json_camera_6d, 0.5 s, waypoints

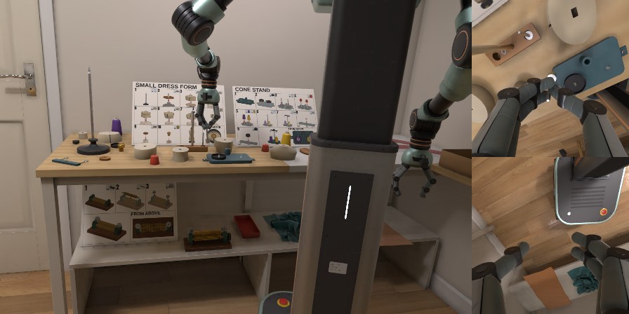R 567 113 1139, -6 96 27, -99 -9 13, 59, tips 0 -39 145, 12 38 146, -12 38 146. L -112 -126 1396, -6 96 27, 94 14 -31, 0, tips 0 6 144, 12 -2 144, -12 -8 146. Base. Camera 1151, 6 -96 -27
{"right": {"position": [0.567, 0.113, 1.139], "rotation": [-0.152, 0.257, -0.954, -0.987, -0.095, 0.132], "gripper": 0.059, "thumb": [0.000, -0.039, 0.145], "index": [0.012, 0.038, 0.146], "middle": [-0.012, 0.038, 0.146]}, "left": {"position": [-0.112, -0.126, 1.396], "rotation": [0.334, -0.233, 0.914, 0.941, 0.139, -0.308], "gripper": 0.000, "thumb": [0.000, 0.006, 0.144], "index": [0.012, -0.002, 0.144], "middle": [-0.012, -0.008, 0.146]}, "base": [0.000, 0.000, 0.000]}

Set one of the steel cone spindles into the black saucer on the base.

{"right": {"position": [0.567, 0.113, 1.139], "rotation": [-0.152, 0.257, -0.954, -0.987, -0.095, 0.132], "gripper": 0.060, "thumb": [0.000, -0.039, 0.145], "index": [0.012, 0.038, 0.146], "middle": [-0.012, 0.038, 0.146]}, "left": {"position": [-0.090, -0.113, 1.372], "rotation": [-0.302, -0.270, 0.914, 0.952, -0.033, 0.304], "gripper": 0.000, "thumb": [0.000, -0.001, 0.141], "index": [0.012, 0.000, 0.143], "middle": [-0.012, 0.002, 0.142]}, "base": [0.000, 0.000, 0.000]}
